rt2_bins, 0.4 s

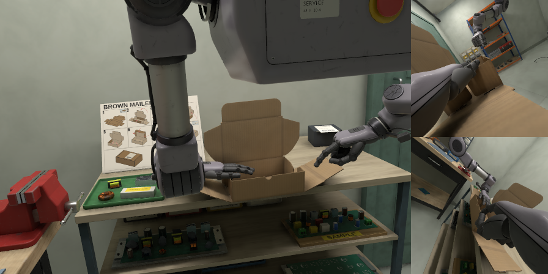R 297 -243 934, 15 26 -95, 34 89 29, 0, tips 32 78 94, 27 111 121, 5 40 64, -11 37 59, -27 36 54. L 410 61 853, -13 -44 -89, 1 89 -45, 29, tips 54 -104 74, 30 -143 97, 5 -153 102, -20 -144 97, -44 -121 87. Base. Camera -448 237 1268, 96 -13 -25, -16 -98 -8

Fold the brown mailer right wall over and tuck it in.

0 135 113 136 120 138 142 255 128 128 128 128 128 128 128 128 128 128 128 128 128 128 128 128 128 128 128 128 128 176 128 128 128 128 128 128 128 128 128 128 128 128 128 128 127 128 128 128
